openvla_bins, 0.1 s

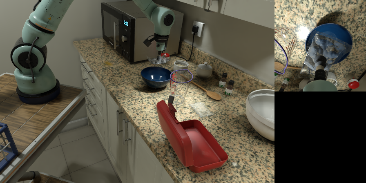R 106 -155 1009, -4 83 55, -83 -34 45, 0. Camera 592, 4 -83 -55

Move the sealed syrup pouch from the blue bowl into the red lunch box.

132 136 116 129 117 123 0
